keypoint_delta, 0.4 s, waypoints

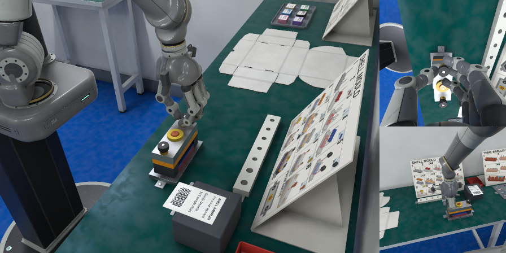R -40 556 769, 7 100 -3, 89 -8 -46, 22, tips 0 -21 175, 30 8 174, 0 24 178, -30 9 174. Camera 670, -3 61 79, 100 5 0

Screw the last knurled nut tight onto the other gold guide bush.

R508500504516499497460502485t500518493i500499500m500479493r500499500
